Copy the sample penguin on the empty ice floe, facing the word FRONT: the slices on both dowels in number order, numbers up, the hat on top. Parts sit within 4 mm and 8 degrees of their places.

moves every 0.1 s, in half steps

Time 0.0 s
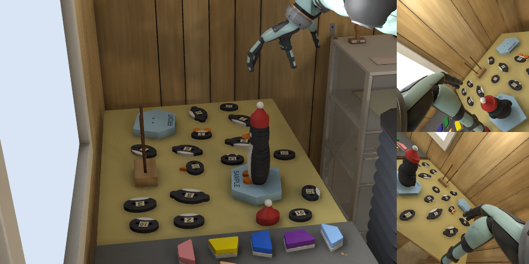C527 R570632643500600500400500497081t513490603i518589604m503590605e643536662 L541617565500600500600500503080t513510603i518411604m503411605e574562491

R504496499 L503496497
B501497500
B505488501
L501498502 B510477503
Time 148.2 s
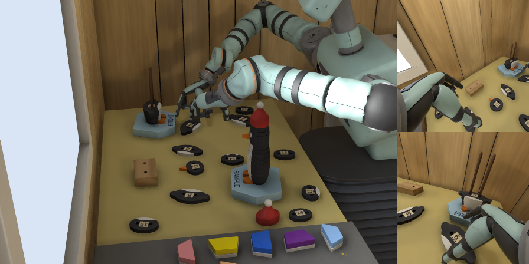C527 R490691656497582443400500506056t513493604i513586605m505537562e555633738 L503647556502586550600500496047t513501605i513420606m505463562e585610488

R504516502486534502500
R504520500490526502500
R504520500494516502500
R502512500
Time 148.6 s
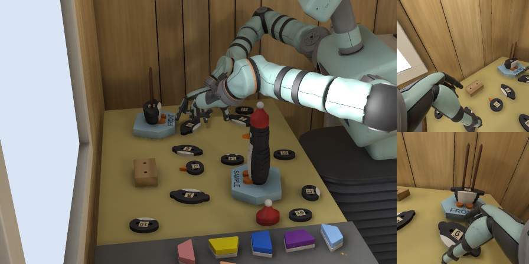C527 R490695656486578439403500523056t513493604i513586605m505537562e555639739 L503647556502586550600500496047t513501605i513420606m505463562e585610488

hold
hold
hold
R502510502500504500500t500506500i500493500
R502520502500506500500t500512500i500487500
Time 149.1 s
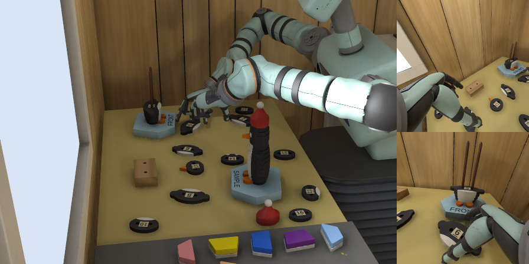C527 R490696656485578439403500524053t513494605i513584605m505537562e555641739 L503647556502586550600500496047t513501605i513420606m505463562e585610488

R502516500500506500500t500512500i500487500
R502506500t500510500i500495500
Rt500504500i500495500
hold
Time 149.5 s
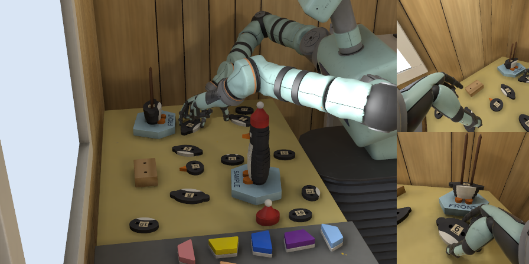C527 R490699656484578440403500526037t513505605i513574605m505537562e554643738 L503647556502587550600500496047t513501605i513420606m505463562e585610488

Rt500506500i500491500m500500498
Rt500511500i500488500m500500497
hold
R502498500t501512500i501489500m500500497
hold
R502494500t500512499m500500497
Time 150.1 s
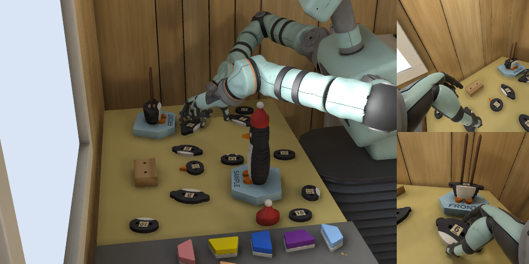C527 R490699656484578440404500526036t513505605i513571606m505537558e554643738 L503647556502586550600500496047t513501605i513420606m505463562e585610488

R500472500500498500500
R496442500e504462502
R488412500500492500500i501488499m500500498e506444500
R480388500500486500500e508440498
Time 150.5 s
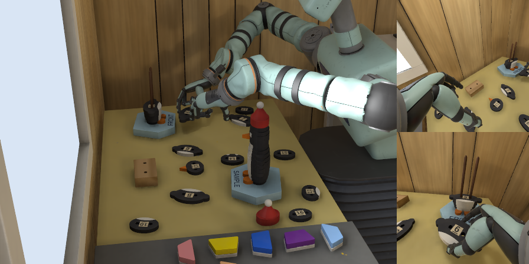C527 R488685656486578439402500522036t512506604i513571606m505537555e556635739 L503647556502587550600500496047t513501605i513420606m505463562e585610488

R472382497500484500500e504450496
R466382497500482500500t501511500m500500498
R462384499500480500500
R456386499500478500500
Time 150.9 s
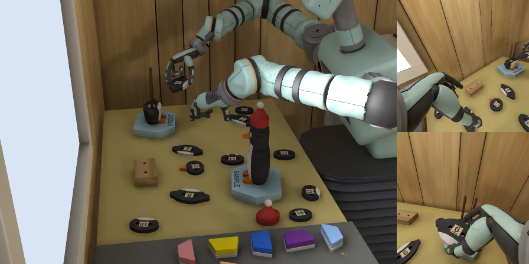C527 R480659656495578438400500508036t512505604i513571605m505537553e556625737 L503647556502587550600500496047t513501605i513420606m505463562e585609488

R446390499498476500500
R434398499498474500500
R418424496500474500500
R408454496500476502500
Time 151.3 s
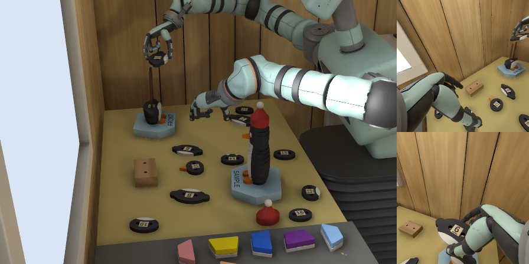C527 R463641656508578438401501488036t512505605i513571605m505537553e545624729 L503647556502587550600500496047t513501605i513420606m505463562e585609488

R406486496498482502500
R416508498500490502500
R450518501500496502500
R486522502
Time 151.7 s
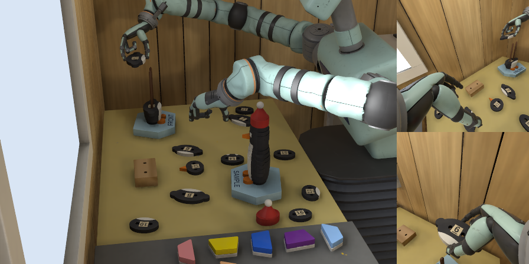C527 R449643656513578438402500480036t512505605i513571605m505537553e532628717 L503647556502586550600500496047t513501605i513420606m505463562e585609488

R502514502
hold
hold
hold
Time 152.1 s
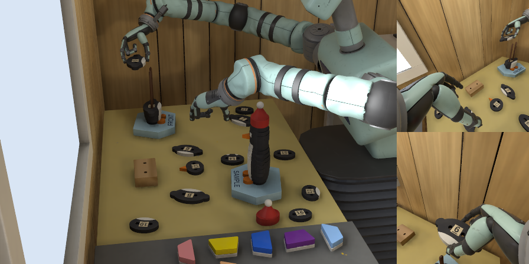C527 R449644656512578438402500481036t512505605i513571605m505537553e532629718 L503647556502586550600500496047t513501605i513420606m505463562e585609488

Rt502512500m500501499
hold
hold
hold
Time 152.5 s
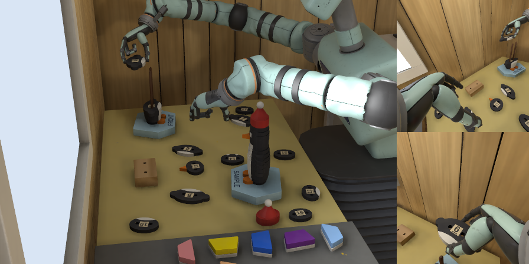C527 R449644656512578438402500481037t513505605i513571605m505538552e532630718 L503647556502586550600500496047t513501605i513420606m505463562e585609488

R502496500500498500500
hold
R504498502
R514500506
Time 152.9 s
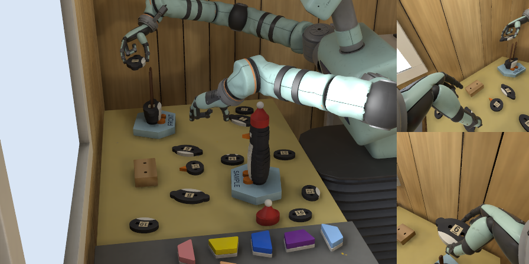C527 R449644656512578438402500480037t513505605i513571605m505538552e532630718 L503647556502586550600500496047t513501605i513420606m505463562e585609488

R528504509
R540506513
R546510517502498500500e527496533
R536510513
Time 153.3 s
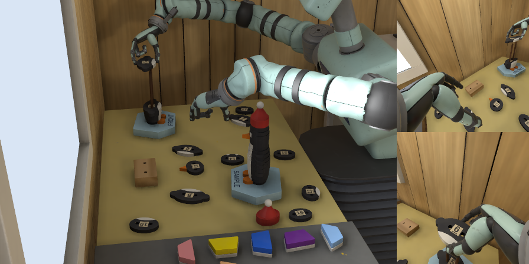C527 R457647659512578439402500480037t513505605i513571605m505538552e538629724 L503647556502587550600500496047t513501605i513420606m505463562e585609488

R522512506500498498500
R510512502
R504518502
R502528500
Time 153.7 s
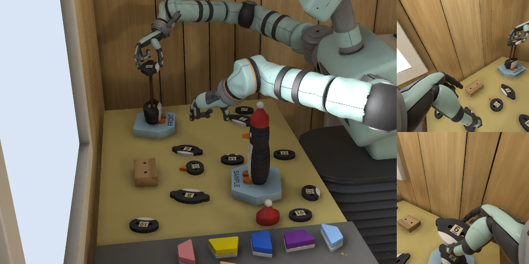C527 R459651660513578439402500479037t514505605i513571605m505538552e540630727 L503647556502586550600500496047t513501605i513420606m505463562e585610488

R502538498
R502554496
R502568496500502500500
R502574498
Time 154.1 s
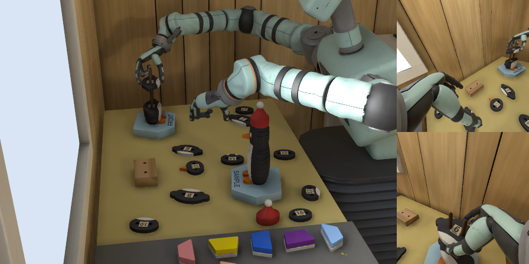C527 R459664659513578439402501480037t514505605i513571605m505538552e540635728 L503647556502586550600500496047t513501605i513420606m505463562e585610488

R502574498
R502564496500502502500
R502550496
R502534498
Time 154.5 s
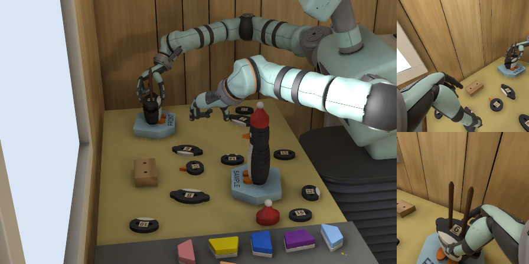C527 R458678658512578439402500481037t514505605i513571605m505538552e540641728 L503647556502587550600500496047t513501605i513420606m505463562e585610488

R502520500
R504510500t499512499i500489499
Re496498496
hold
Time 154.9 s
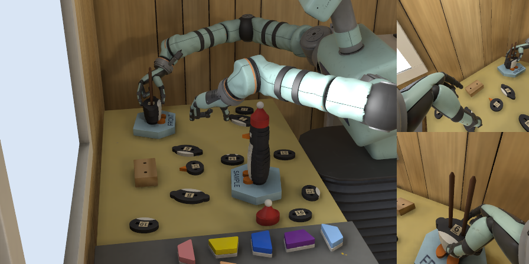C527 R459680658512578439402500481036t513506604i513571605m505538552e540642728 L503646556502587550600500496047t513501605i513420606m505463562e585610488

hold
Rt500509500i500491500
R502500500t500503500i500497500
Rt500499500i500501500
R502498502t500499500i500501500
R500494504t500498500i500502500
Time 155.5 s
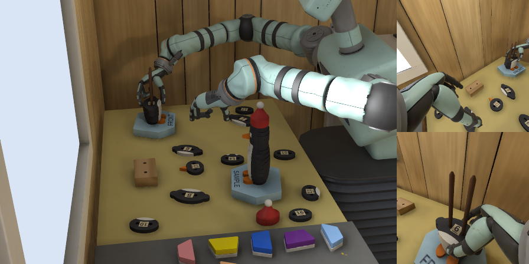C527 R459680658512578439402500481039t513504604i513573605m505538552e540642728 L503647556502586550600500496047t513501605i513420606m505463562e585610488

R500490508t500498500i500502500
R500482518t500495500i500505500m500500501
R497474528t500494500i500507500m500499505
R495468538m500498506
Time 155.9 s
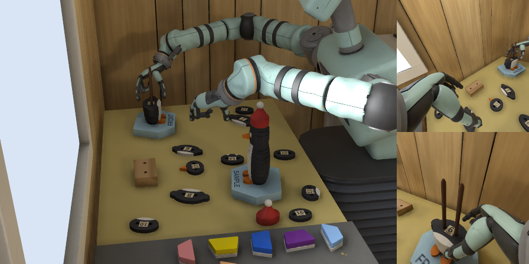C527 R458677663512578439402500481047t513498604i513579605m505537555e541641729 L503647556502586550600500496047t513501605i513420606m505463562e585610488

R493468540t500498500m500499506
R495474532m500500505
R498482520
Rm500500503
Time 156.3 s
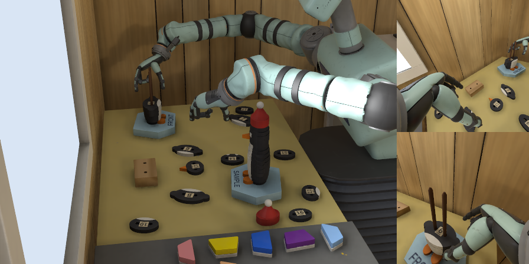C527 R456672669512578439402500481049t513497604i513581605m505536561e542640730 L503647556502587550600500496047t513501605i513420606m505463562e585610488

hold
R502496500
hold
R502494500 L504494500
R504480500e498506494 L504482500e496496500
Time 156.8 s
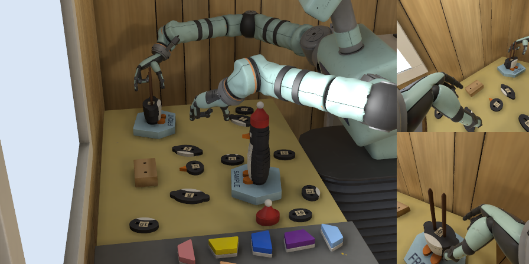C527 R456672669512578439402500481049t513497604i513581605m505536562e542640730 L503646556502586550600500496047t513501605i513420606m505463562e585610488

R506460500e500504490 L506462500500500502500e496488498
R506446500500500502500e500498484 L508450500e496480498
R506448498e498496478 L506450500e492478498
R502460498e497494474 L500458500e488480500
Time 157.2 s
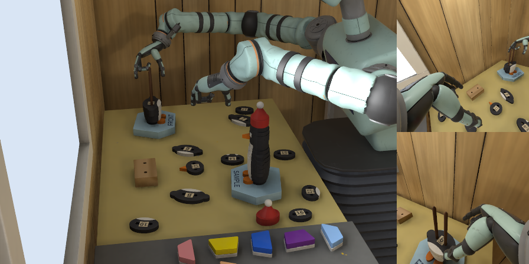C527 R457660669511578439402499481049t513497604i513581605m505536562e543639728 L504635556502587550600501495047t513501605i513420606m505463562e585606487

R498476500500500498500e497496472 L496472500e486484500
R498496500e497506474 L496494498500500498500e486500500
R498506498e496512484 Le488510498
Re496508492 L500502500
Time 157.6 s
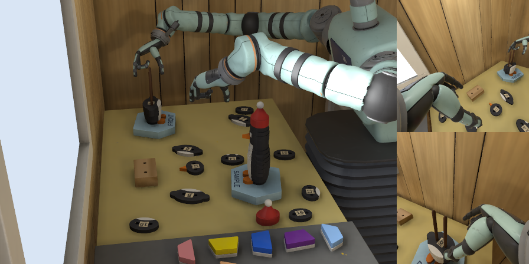C527 R456660669512578439402500481049t513497604i513581605m505536562e543639724 L503634556503586550600500495047t513501605i513420606m505463562e584605487

R502496500
hold
R506494502500500500500t500499500i500501500
R522494504506492500500t500496500i500505500
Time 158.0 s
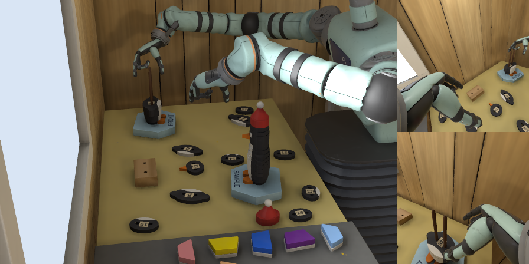C527 R457660669513579440402500480050t513497604i513582605m505536563e543639724 L503634556502587550600500495047t513501605i513420606m505463562e584605487

R546492507512482502500
R576488510520470508500
R604488514526460511500
R618498513528456513500
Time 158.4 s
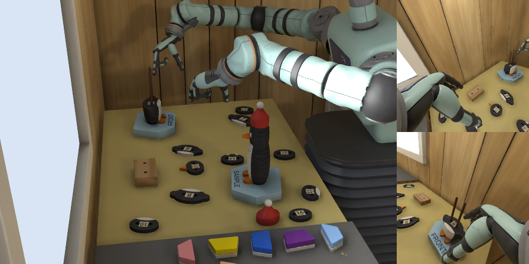C527 R475659672519588457409499458055t513493604i513586605m505536563e551636732 L503634556503586550600500495047t513501605i513420606m505463562e584605487

R624510507528456513500
R622524499524462513500
R620536493518466512500
R616548487514472510500
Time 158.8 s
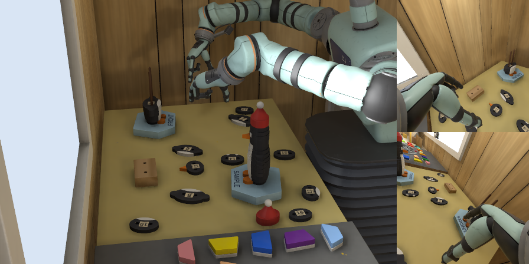C527 R501666671518596478424499435055t513493604i513586605m505536563e566630742 L503634556503586550600500495047t513501605i513420606m505463562e584605487

R610558480510476508500
R605568476508480506500
R599574472508484504500
R585576474506488504500
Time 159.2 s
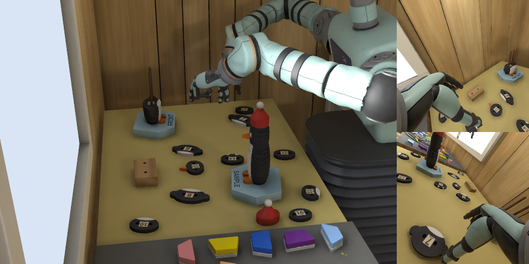C527 R523682666515598487433500426055t513493604i513586605m505536563e576628746 L503634556502586550600500495047t513501605i513420606m505463562e584605487

R571572478504490504500
R546556485502494502500
R524538493
R510520498500498500500
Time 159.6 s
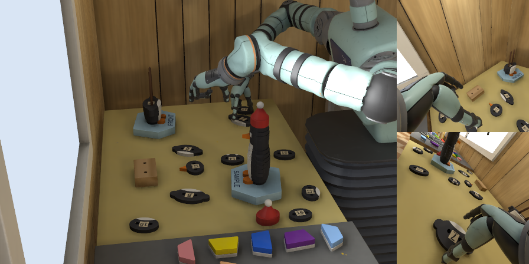C527 R531694663514598489436500423055t513493604i513586605m505536563e579636746 L503634556502587550600500495047t513501605i513420606m505463562e584605487

hold
hold
hold
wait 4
R502512500t500502500i500498500
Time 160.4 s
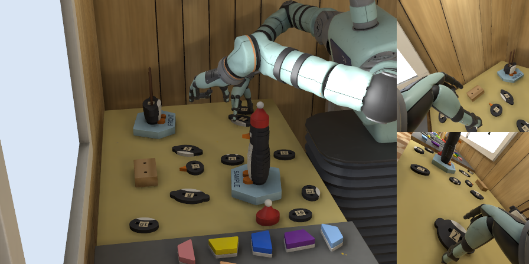C527 R531695663514598489436500423055t513493604i513586605m505536563e579636746 L503634556502587550600500495047t513501605i513420606m505463562e584605487

R500526500t500507500i500493500
R500520500t500512500i500488500
R502508500t500512500i500488500
Rt500502500i500498500
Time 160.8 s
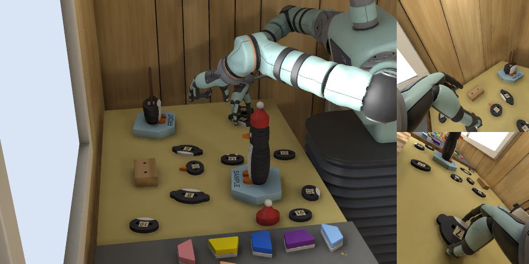C527 R531699663514598489436500423037t513505605i513573605m505536563e579640746 L503634556502587550600500495047t513501605i513420606m505463562e584605487

Rt500506500i500494500m500500499
Rt500510500i500490500m500500497
Rt500512500i500488500
Ri501489500m500500497
Rt500511499m500500497
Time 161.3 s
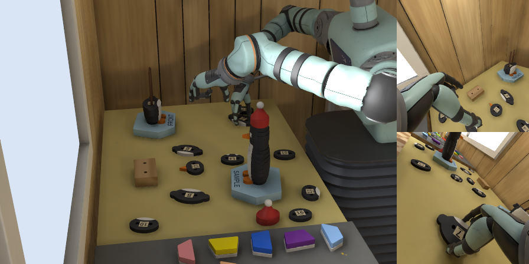C527 R531699663514598489436500423035t513506605i513571606m505536559e579640746 L503634556502587550600500495047t513501605i513420606m505463562e584605487

Ri501489499
R500494500m500500497
R498474500500498500500
R496454500500492500500
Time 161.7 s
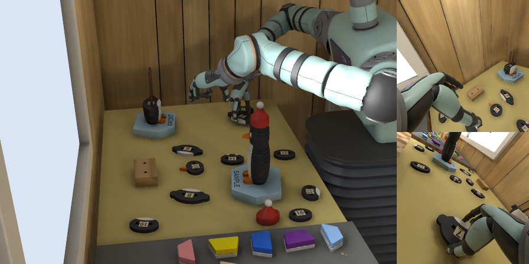C527 R530695663514598489438500422035t512506604i513571605m505536556e579638746 L503634556502587550600500495047t513501605i513420606m505463562e584605487

R486450498500480500500t501512500m500500498
R472458497500466500500
R458476497500450500500
R452490495500440500500m500501498
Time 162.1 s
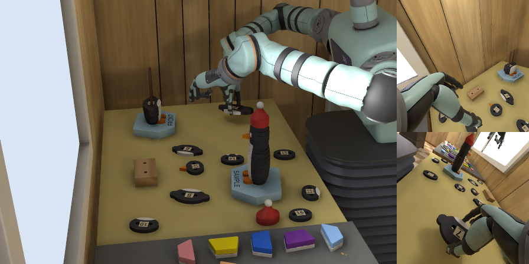C527 R523689663516598494464501407035t513506605i513571605m505536554e572638744 L503634556502587550600500495047t513501605i513420606m505463562e584605487

R450496493498436500500
R450496493498436500500
R450496493500436500500
R452496493502436502500
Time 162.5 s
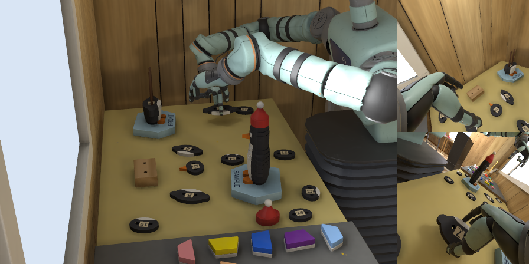C527 R511689662518598501512499401036t513506605i513571605m505537553e556646733 L503634556502587550600500495047t513501605i513420606m505463562e584605487

R452496493502436502500
R452498495502438502500
R454506495502444502500
R462518495502452500500
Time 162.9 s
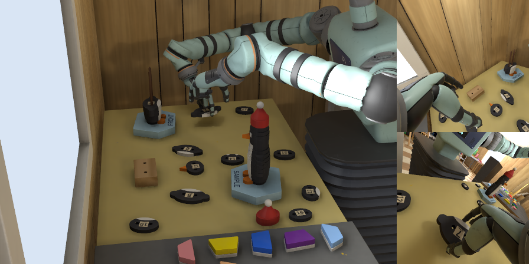C527 R500690661515598509555499416036t513506605i513571605m505537553e540647718 L503634556502587550600500495047t513501605i513420606m505463562e584605487

R476532499502466500500
R488542500502482502500
R498536502502494502500
R502522502
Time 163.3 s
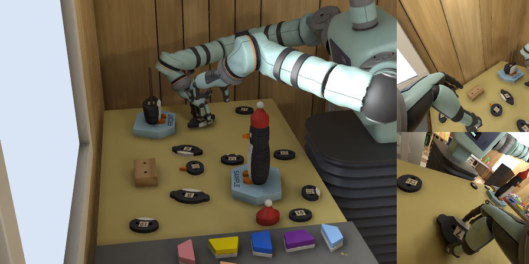C527 R498698661514598511565499424036t513506605i513571605m505537553e536650710 L503634556502587550600500495047t513501605i513420606m505463562e584605487

R502510502
R502500500500500502500
R502498500
hold
Rt500508500i500492500
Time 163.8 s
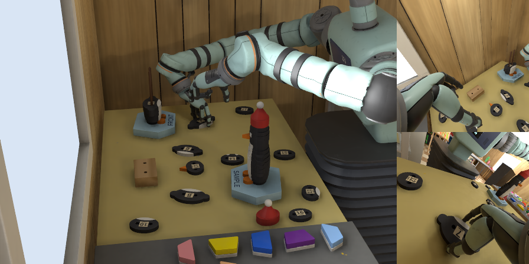C527 R498699661513598511565500424036t513506605i512572605m505537553e536651709 L503634556502586550600500495047t513501605i513420606m505463562e584605487

Rt500503500i500497500
R502500502t500499500i500501500
Rt500499500i500501500
R502498502t500498500i500501500
R502494502t500497500i500502500
R502486500t500493500i500506500m500500502
R502466500t500489500i500511500m500499505
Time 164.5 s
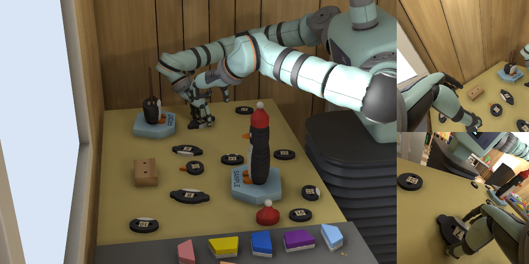C527 R498698661513599511565500424042t513502605i512576605m505537553e536650710 L503634556503587550600500495047t513501605i513420606m505463562e584605487

R504450500500504500500t500490499m500500505
R510452496502516496500t500494499i501506499m500500505
R518462490504530492500m500500505
R524472489506546490500
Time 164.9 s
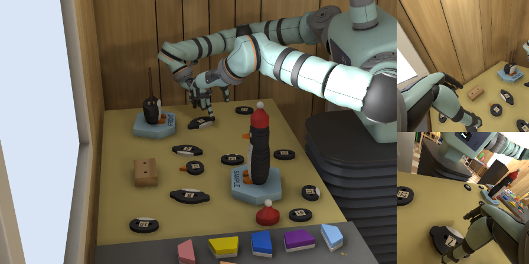C527 R500689660517598511555500416055t513492604i513584605m505537560e537645713 L503634556502586550600500495047t513501605i513420606m505463562e584605487

R528482487506558488500m500500503
R532488485504564486500
R532492485502564484500
R530494487500564484500
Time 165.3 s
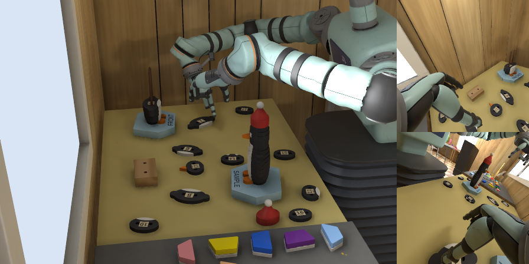C527 R506686656531595504512501401055t513492604i513583606m505537562e544645723 L503634556502586550600500495047t513501605i513420606m505463562e584605487

R526498489498564484500
R522498490496564484500
R520498494494564486500
R516500498494564486500
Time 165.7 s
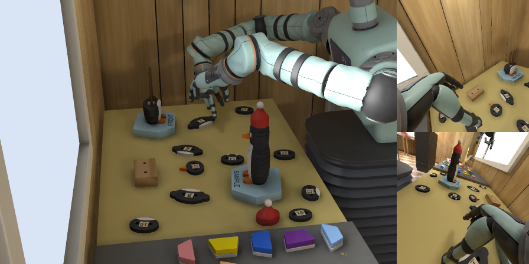C527 R511686653539591485464500407055t513492604i513583606m505537562e554644732 L503634556502586550600500495047t513501605i513420606m505463562e584605487

R512502500492564486500
R506502502490564488500e545492533
R502502506488564490500
R500504508488562492500
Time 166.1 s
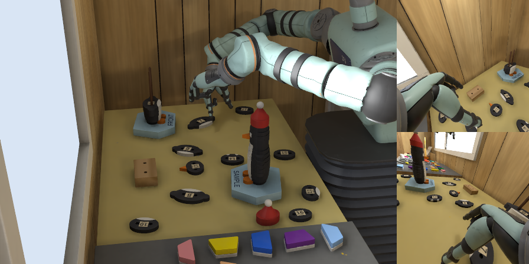C527 R512687653534585461424500434055t513492604i513583606m505537562e564640739 L503634556502586550600500495047t513501605i513420606m505463562e584605487

R498504510488558494500
R496502510488550494500
R494502510490544496500
R492502510492540498500
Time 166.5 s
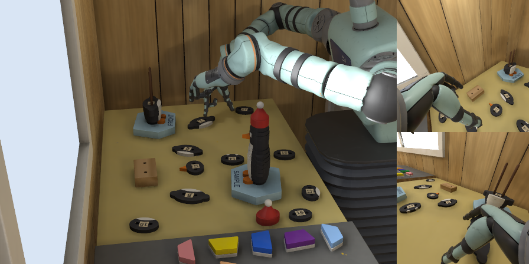C527 R510687654519580443405500468055t513492604i513583606m505537562e570637743 L503634556502586550600500495047t513501605i513420606m505463562e584605487

R490502510492540498500
R488502512490544498500
R484504514488548500500
R478506518488554502500e536592489
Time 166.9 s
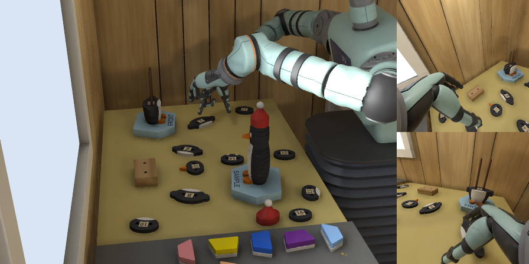C527 R507688657500575434400501500055t513492604i513583606m505537562e575645744 L503634556502586550600500495047t513501605i513420606m505463562e584605487

R472508521486560504500
R472514521486560504500
R476522519490554504500
R484526514494538504500
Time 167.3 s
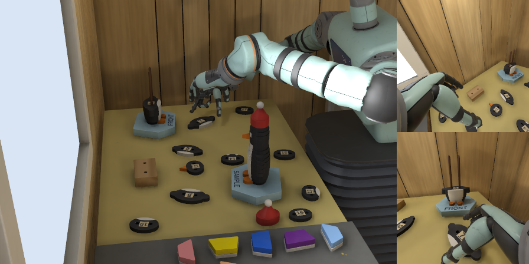C527 R500692661470568433409501541055t513492604i513583606m505537562e583667737 L503634556502587550600500495047t513501605i513420606m505463562e584605487

R492526506498520504500
R500516502500508502500
R502504500
hold
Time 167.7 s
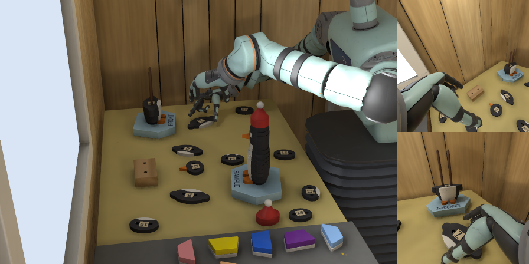C527 R498695662463567435413500549055t513492604i513583606m505537562e586673733 L503634556502587550600500495047t513501605i513420606m505463562e584605487

hold
R500510500t500505501i500499500
R500520498t500511501i500494500
R500516498t500514500i500491499
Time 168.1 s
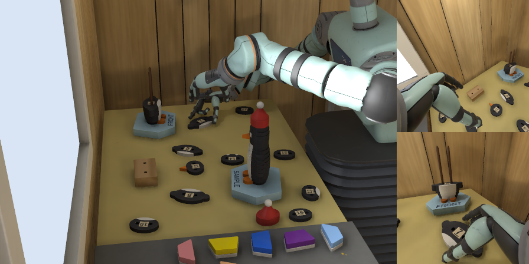C527 R498698662463567435413500549049t513497605i513579607m505537562e586675732 L503634556502587550600500495047t513501605i513420606m505463562e584605487

R500506500t500511500
Rt500503500
Rt500501500i500506500
R502498500t500505500i500500502m500500498
